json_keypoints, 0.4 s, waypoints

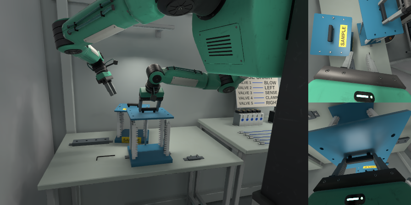R 521 139 263, 46 -6 -89, 14 99 1, 80. L 693 289 322, -22 -41 -88, -88 47 0, 40. Base. Camera -314 464 499, 90 -38 -22, -38 -92 3
{"right": {"points": [465.4, 146.1, 369.4, 513.8, 89.6, 262.9, 527.6, 188.3, 263.5]}, "left": {"points": [720.0, 338.2, 428.1, 666.6, 302.9, 322.2, 719.7, 274.2, 322.2]}, "base": [0.0, 0.0, 0.000]}

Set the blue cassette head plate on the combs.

{"right": {"points": [464.7, 145.9, 364.4, 514.1, 94.8, 257.9, 526.4, 183.6, 258.6]}, "left": {"points": [720.0, 337.2, 428.4, 666.6, 302.1, 322.4, 719.8, 273.4, 322.3]}, "base": [0.0, -0.1, 0.000]}
